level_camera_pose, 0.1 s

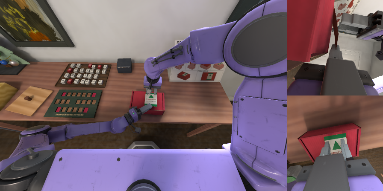R 49 507 341, 0 100 0, 100 0 -8, 34. L 34 522 248, 84 0 55, 0 -100 0, 0. Base. Head 0 58. Camera 1363, 0 85 53, 100 0 0
R512627335500600500600500492034 L509631312584500555500400500000 B500500500 E500500

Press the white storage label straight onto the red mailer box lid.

R512632335500600500600500492034 L509632312584500555500400500000 E499500
